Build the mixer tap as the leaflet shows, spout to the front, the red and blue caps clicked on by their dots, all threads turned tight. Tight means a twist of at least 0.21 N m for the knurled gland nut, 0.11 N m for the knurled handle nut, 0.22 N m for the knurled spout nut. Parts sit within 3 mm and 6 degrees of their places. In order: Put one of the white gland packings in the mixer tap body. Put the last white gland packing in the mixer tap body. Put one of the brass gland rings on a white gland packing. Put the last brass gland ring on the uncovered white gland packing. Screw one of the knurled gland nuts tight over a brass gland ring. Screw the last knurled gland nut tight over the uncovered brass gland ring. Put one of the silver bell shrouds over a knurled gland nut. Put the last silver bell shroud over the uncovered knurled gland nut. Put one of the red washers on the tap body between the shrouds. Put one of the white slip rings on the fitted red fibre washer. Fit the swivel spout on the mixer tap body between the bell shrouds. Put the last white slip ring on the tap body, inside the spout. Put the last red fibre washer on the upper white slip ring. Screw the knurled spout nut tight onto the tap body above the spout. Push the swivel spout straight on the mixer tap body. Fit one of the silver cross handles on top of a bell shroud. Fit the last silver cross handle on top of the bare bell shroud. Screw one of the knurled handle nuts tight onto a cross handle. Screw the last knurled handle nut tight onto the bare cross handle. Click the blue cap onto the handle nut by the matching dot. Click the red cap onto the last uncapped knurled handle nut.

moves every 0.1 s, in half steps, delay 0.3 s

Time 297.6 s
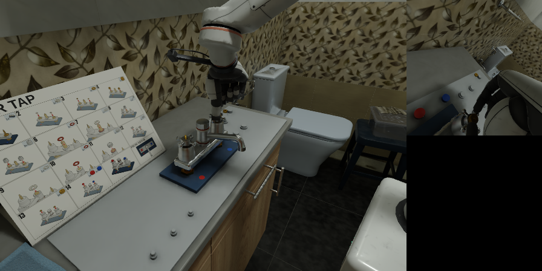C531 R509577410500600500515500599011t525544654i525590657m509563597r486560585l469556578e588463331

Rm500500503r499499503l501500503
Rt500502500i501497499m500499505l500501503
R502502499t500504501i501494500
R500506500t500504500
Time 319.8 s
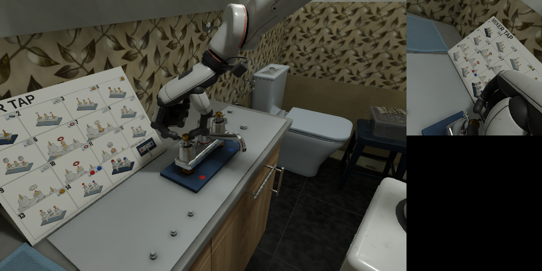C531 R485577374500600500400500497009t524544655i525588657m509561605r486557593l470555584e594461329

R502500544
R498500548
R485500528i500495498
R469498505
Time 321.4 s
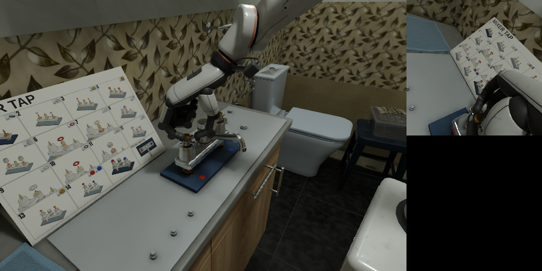C531 R489576377499600500400499496010t525546654i525592658m509561605r486557593l470555584e595461331

R475498482i500499500
R490496467
R502496456
R508500455t504504499
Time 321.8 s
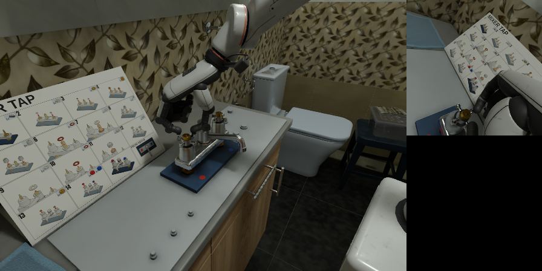C531 R485577382500600500400500497008t524545654i525588656m509561605r486557593l470555584e591463334

R521502471t505506499
R535500493
R530496518t500501500
R515496533t499499500
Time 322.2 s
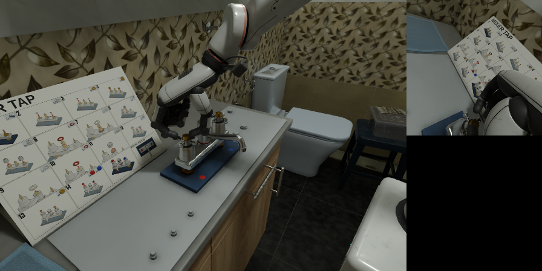C531 R485577375500600500400500497011t523543655i525588656m509561605r486557593l470555584e593461330

R502500544i500499500
R499500550
R485502528i500496499
R469500505i500498499
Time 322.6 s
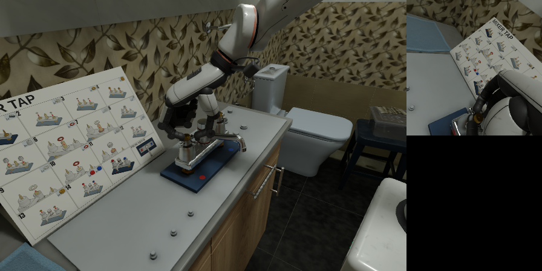C531 R489576377499600500400499496009t525546654i525592658m509561605r486557593l470555584e595461331

R474498480
R491498469
R510498475i499500500
R518500486i500500501
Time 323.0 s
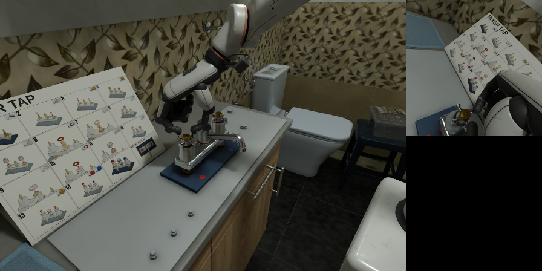C531 R486577382500600500400500497008t525545654i525588657m509561605r486557593l470555584e591463334

R515500494t504504499i500500501
Rt502502500i500500499
Rt500501500i500500499
Rt499499500
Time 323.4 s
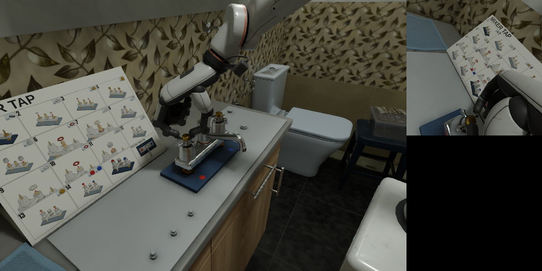C531 R486577378500600500400500497009t524545655i525588657m509561605r486557593l470555584e593462331

Rt499501500i500497500
R503500501t499504500i500495500
R503504501
Rt500499500i501495500
R502500499i500499500
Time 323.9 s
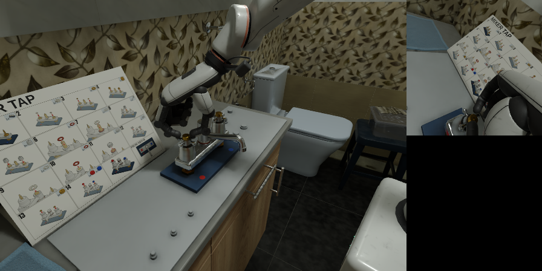C531 R487577378500600500400500497005t524547655i525586657m509561605r486557593l470555584e593462331

Rt501507497i501493496m500501498r500500498l500500499
Rt502516493i503486492m500500496r500500496l500500496
Rt503522490i504481489m500500495r500500496l501500496
Rm500500495r500500496l501501496
Ri503481490m500500495r500500496l501501496
